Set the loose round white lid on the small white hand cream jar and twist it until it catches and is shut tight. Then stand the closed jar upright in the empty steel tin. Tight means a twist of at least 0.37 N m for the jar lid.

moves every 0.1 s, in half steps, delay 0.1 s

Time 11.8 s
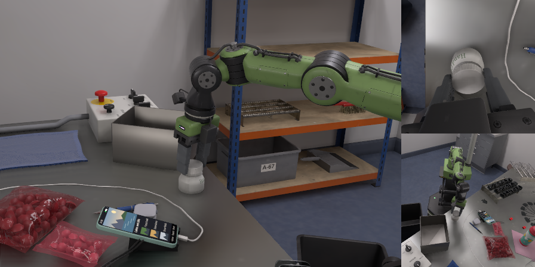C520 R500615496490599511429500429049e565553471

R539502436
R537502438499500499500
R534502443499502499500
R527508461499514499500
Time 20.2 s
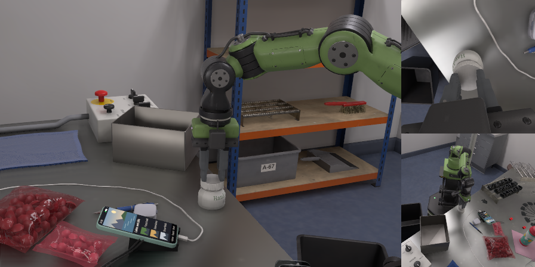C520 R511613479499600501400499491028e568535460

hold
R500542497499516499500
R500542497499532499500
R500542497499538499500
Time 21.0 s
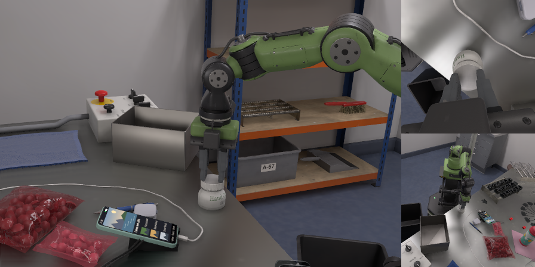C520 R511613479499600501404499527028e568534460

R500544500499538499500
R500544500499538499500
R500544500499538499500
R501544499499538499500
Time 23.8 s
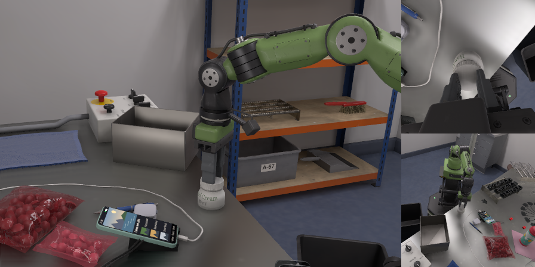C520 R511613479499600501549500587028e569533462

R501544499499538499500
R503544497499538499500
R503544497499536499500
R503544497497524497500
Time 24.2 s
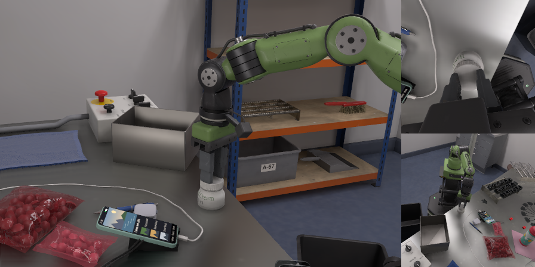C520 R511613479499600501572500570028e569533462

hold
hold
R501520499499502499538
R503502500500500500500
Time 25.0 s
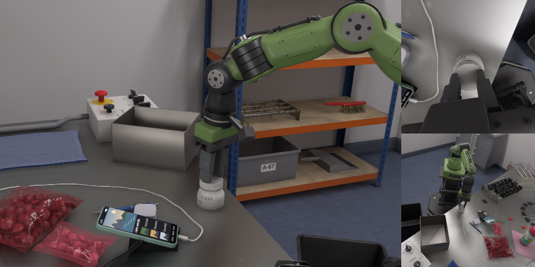C520 R510612480486598511564500576028e574525462

R496490501526468536500
R496492501523468536500
R496492501521468538500
R497492503520468539500
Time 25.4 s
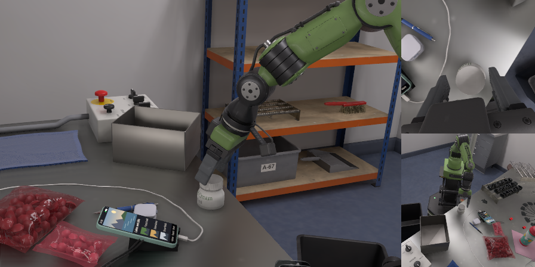C520 R509611480461590521547500588066e580517462

R499494501514470539500
R500496503513472537500
R501506501510482531500
R503516500506494524500
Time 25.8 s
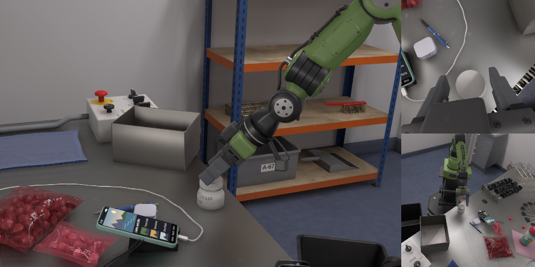C520 R509610480434573519527500596066e585514466

R500512500
R501502501501500504500
hold
hold
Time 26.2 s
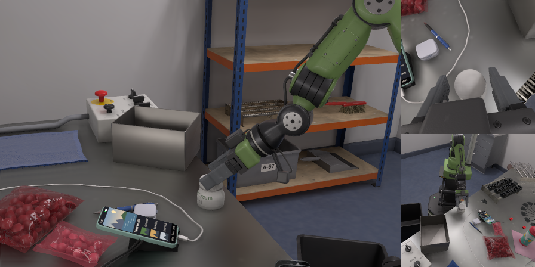C520 R509613480428567519526500597066e583517469

R501498501500500500496
hold
hold
hold
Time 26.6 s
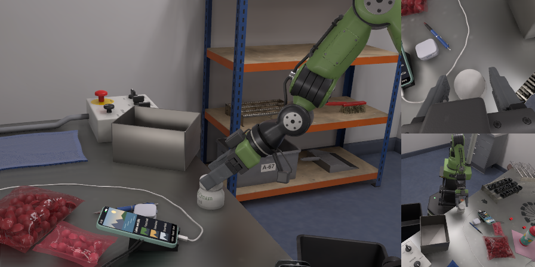C520 R509613480428567519526500597063e583517469

R501498499500500500496
hold
R503498500500500500496
hold
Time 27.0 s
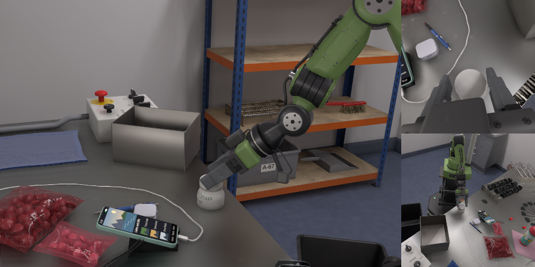C520 R509613480428567519526500597054e583517469

R501496501500500500496
hold
R501496501500500500496
R503498500
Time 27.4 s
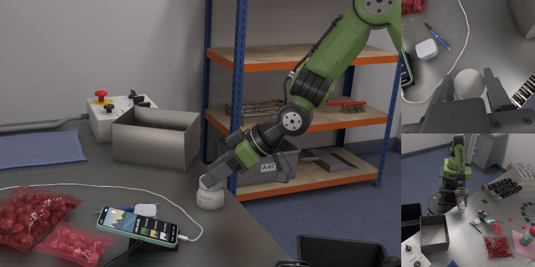C520 R509613480429567519526500597050e583517469

hold
hold
hold
R497468511
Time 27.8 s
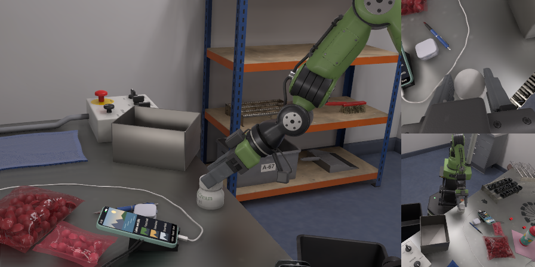C520 R509613480429567519526500597050e583517469

R491438525
R489416535
R486408541500500503506
R481408550
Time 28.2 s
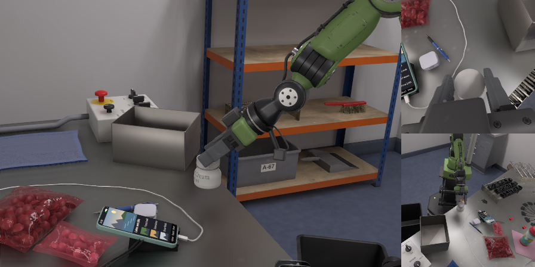C520 R506600486429567519526500597050e589511468

R478414559
R472428570
R468444580
R464466588500500500500
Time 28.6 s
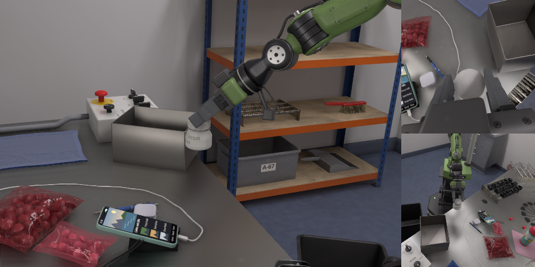C520 R500583499428567519526500597050e595507470

R463482592
R461496596
R461504596
R463506592
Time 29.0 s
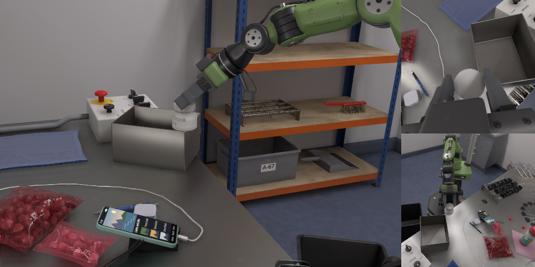C520 R492581519429568518525500597050e590517479

R465506585
R471502568
R478500553
R489496532
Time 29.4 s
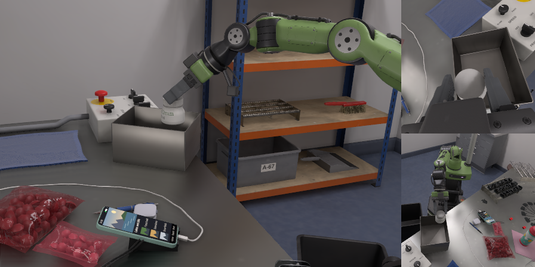C520 R484583535429568518525500597050e582538488

hold
hold
R503494500501500501500
R503496500
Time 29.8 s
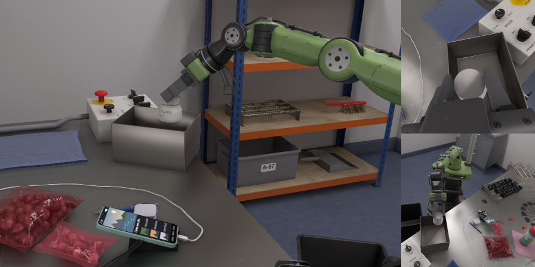C520 R483583538429567519525500597050e578548490

hold
hold
hold
R503494497
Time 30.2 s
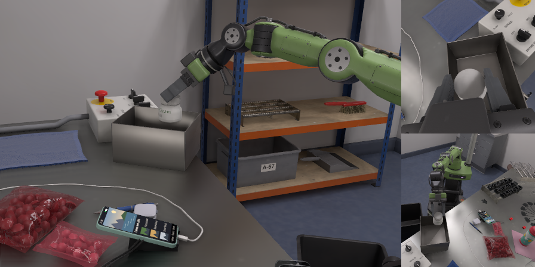C520 R483583538428567519525500597050e578548490

hold
hold
hold
R500524500
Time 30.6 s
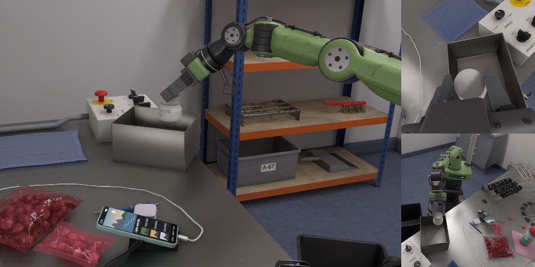C520 R483583538428567519525500597050e578548489

R496552501
R493570504
R493572504
R499572501
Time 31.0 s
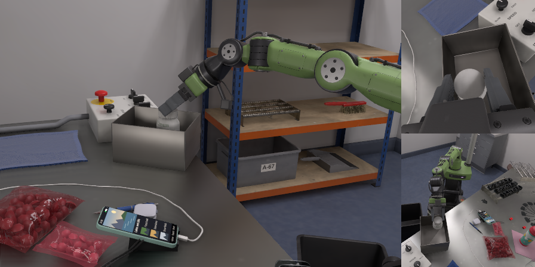C520 R482595539428567519525500597050e577554490

R501566499
R504550499
R504538499
R503524500
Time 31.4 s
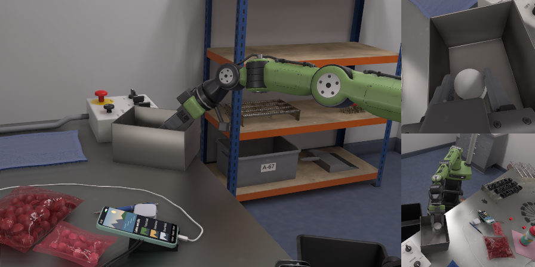C520 R481609539428567519525500597050e576563491

R503518497
R503508497
hold
hold
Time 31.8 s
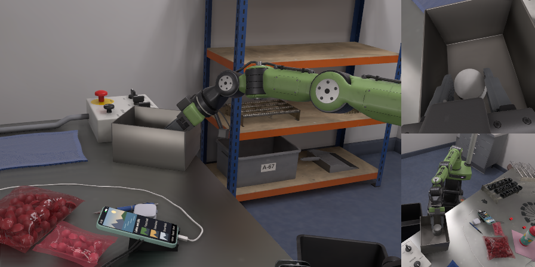C520 R481612539428567519525500597050e576565491

R504500499500500500511
hold
hold
hold
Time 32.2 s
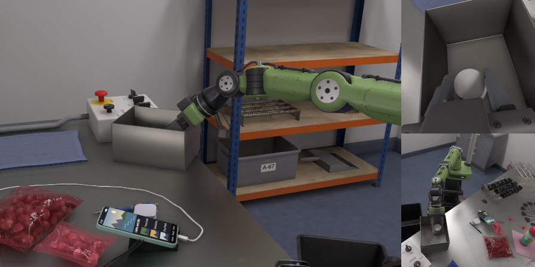C520 R481612539428567519525500597050e576565491

hold
hold
hold
hold
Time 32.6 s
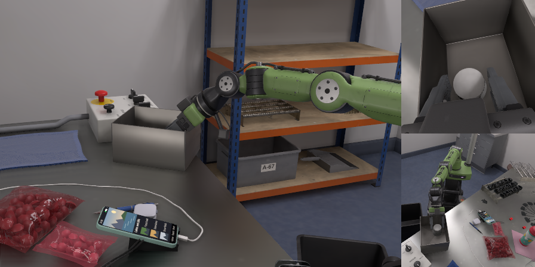C520 R481612539428567519525500597061e576565491

R509474497
R517450495
R529428492
R534420487
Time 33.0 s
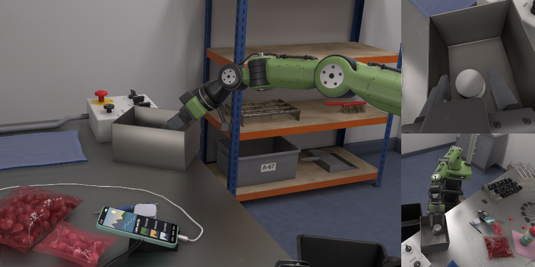C520 R483606539428567519526500597061e578557492

R540414487
R546420487
R546432487
R540446490
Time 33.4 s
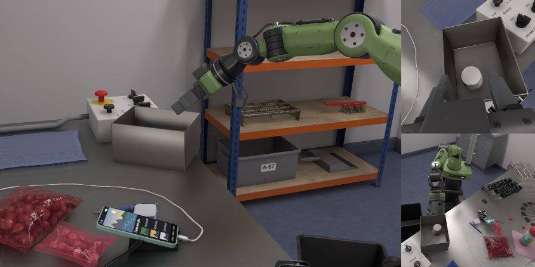C520 R492589537428567519526500597061e585535491

R523468492499498499500
R509488497
hold
hold
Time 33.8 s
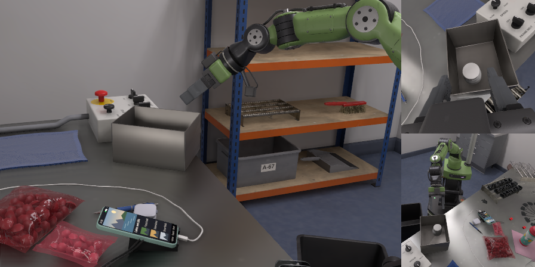C520 R496583536428567518525500597061e590527489

hold
hold
R501498499
hold
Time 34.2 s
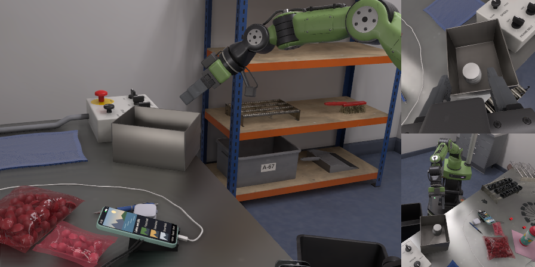C520 R496583535428567518525500597061e590527489

hold
R501498499
hold
hold
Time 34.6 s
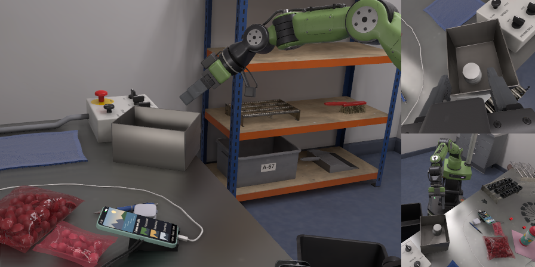C520 R496583535428567518525500597061e590528489

hold
hold
hold
hold
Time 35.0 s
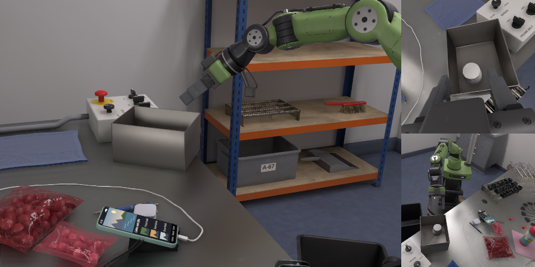C520 R496584535428567518525500597061e590528489

hold
hold
hold
hold
